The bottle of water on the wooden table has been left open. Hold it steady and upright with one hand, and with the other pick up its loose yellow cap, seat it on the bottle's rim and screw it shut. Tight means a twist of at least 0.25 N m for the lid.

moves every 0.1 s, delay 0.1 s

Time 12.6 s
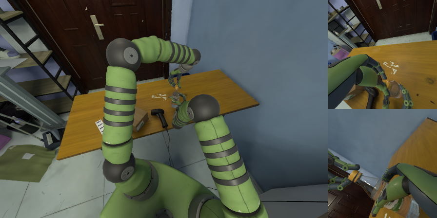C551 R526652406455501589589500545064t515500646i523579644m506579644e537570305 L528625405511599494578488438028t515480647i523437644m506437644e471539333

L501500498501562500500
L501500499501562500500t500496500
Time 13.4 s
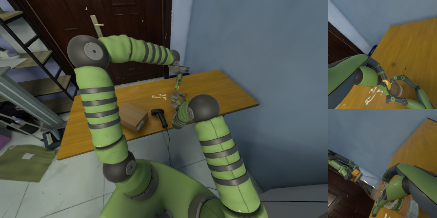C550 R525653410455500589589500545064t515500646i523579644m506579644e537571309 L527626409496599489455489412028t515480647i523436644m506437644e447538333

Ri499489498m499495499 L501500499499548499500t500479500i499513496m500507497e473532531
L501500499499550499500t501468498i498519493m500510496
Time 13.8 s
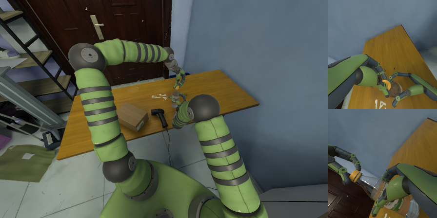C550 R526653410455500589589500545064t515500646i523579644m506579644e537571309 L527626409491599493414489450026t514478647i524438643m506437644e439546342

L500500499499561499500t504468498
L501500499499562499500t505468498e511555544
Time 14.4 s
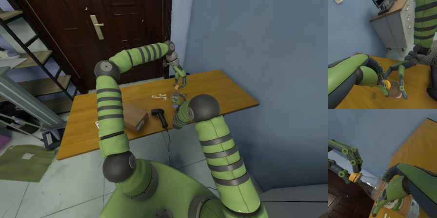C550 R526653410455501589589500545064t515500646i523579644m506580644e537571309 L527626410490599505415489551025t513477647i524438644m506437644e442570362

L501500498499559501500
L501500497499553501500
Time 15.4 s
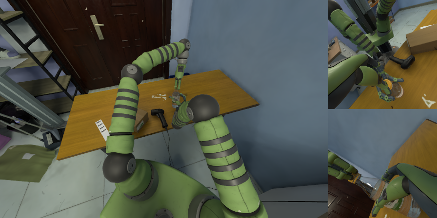C551 R526652406456500590590500544065t515500646i524579644m506580644e537570305 L528625406501599512511488599024t520478647i523437644m505441643e466575362

Lt494469498m501507497
Lt496474498i498516494m500506497
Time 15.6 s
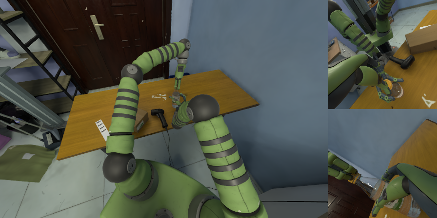C550 R526653410456500590590500544065t515500646i524579644m506580644e536571309 L528626410501599512511488599024t518478647i523437644m506441643e465576366

Lt501490500i499507498m500502499
Lt505501500i500499500m500499500e505498498
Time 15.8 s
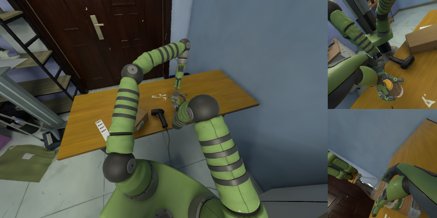C551 R526652406456500590590500544065t515500646i524579644m506580644e537570305 L528625406501599512511488599023t515478647i523437644m506441643e466575362

Lt505502500i500499500m500498500
Lt503502500i500499500m500497500
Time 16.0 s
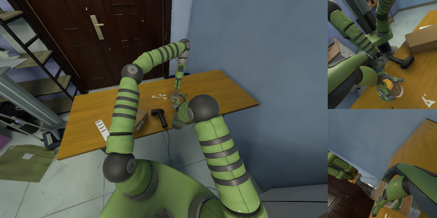C550 R525653410456500590590500544065t515500646i524579644m506580644e536571309 L528626410501599512512488599025t517479647i523436644m506441643e466576366

Lt501502500i500499500m500497500
Lt500505500i500496500m500495500
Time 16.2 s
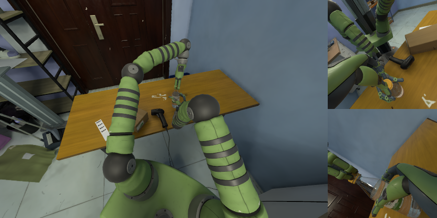C551 R526651406455500590590500545065t515500646i524579644m506580644e537570305 L528625406500599512512488599028t519480647i523435644m506439643e467574362

Lt498511499i500490499m500490500
Lt497518498i500486499m500485500
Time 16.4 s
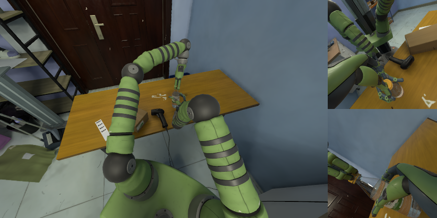C551 R526651406455500589589500545065t515500646i524579644m506580644e537570305 L528625406500599512512489599032t519483647i523434644m506437643e467574362

Lt496515498i500490500
Lt498507499i500496500
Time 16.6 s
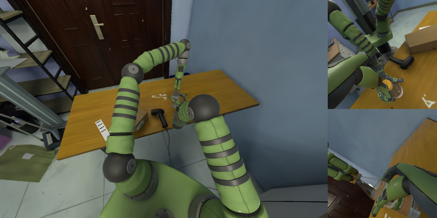C551 R526651406455501589589500545065t515500646i523579644m506580644e537570304 L528625406500599511512489599048t518491646i523426643m506429643e467574362

hold
Lt500498500
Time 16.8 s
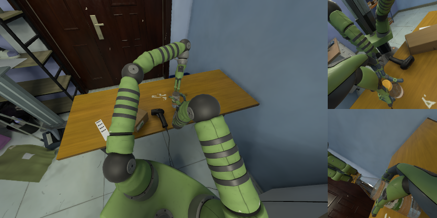C551 R526651406455501589589500545065t515500646i523579644m506580644e537570304 L528625406500599511512489599062t516499645i523421644m506422643e467574362

hold
Rt499510502i499491499m501496500 Le503497499
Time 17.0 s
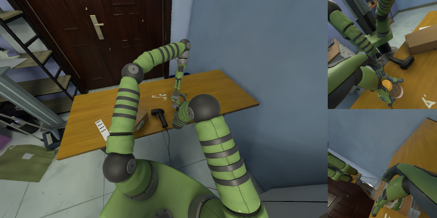C551 R526651406455501589589500545065t515500646i523579644m506580644e537570304 L528625406500599511512489599061t516497645i523422643m506422643e467574362

Rt500504501i499496500m500498500 L500496499
Rt500499500i500501500m500500499 L500492499t499501500
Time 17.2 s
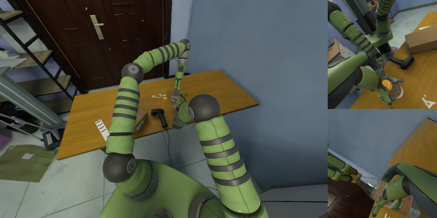C551 R526651406455501589589500545064t515500646i523579644m506580645e537570304 L528625406500599511512489599059t516496646i523422643m506422643e467574362

Rt500498499m499501499 L500487498
Rt500498500i500501500m500502500 L500483497
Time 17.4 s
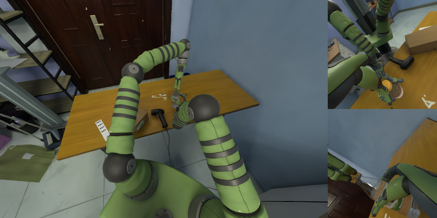C551 R526652406455501589589500545066t515499646i523580644m506581645e537570305 L528625406500599511512489599059t516496646i523422643m506422643e467573361

Rt500498500i500501500m500502500 L500479496e506491494
Rt500496500i500504500m500504500 L499477496e508484490
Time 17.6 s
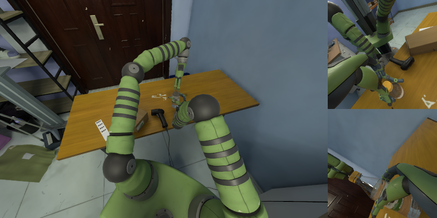C551 R526652406455501589589500545070t515497645i524582644m505582644e537570305 L528622406500599511512489599060t515497645i523422643m506422643e468572361

R503499494t500490500i500513499m500512499e498500499 L498475494e509477486
R506498488t500485496i499520498m500515499e499497498 L497472491e508473483
